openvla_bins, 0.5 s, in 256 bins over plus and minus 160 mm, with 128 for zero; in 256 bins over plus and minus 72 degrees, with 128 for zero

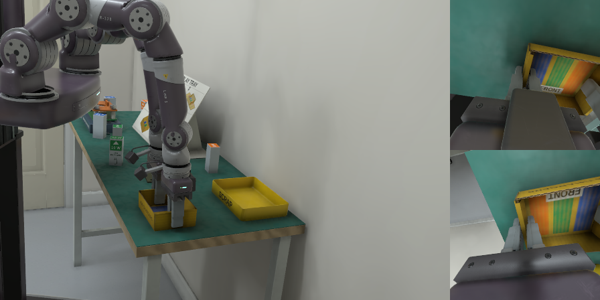R -125 177 1179, -5 95 30, -43 -29 85, 13. L -185 132 1298, -11 94 33, 43 35 -84, 14. Base. Camera 1367, 10 -95 -31

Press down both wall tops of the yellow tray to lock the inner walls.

128 129 128 128 128 128 23 128 128 128 128 128 128 25 128 128 128
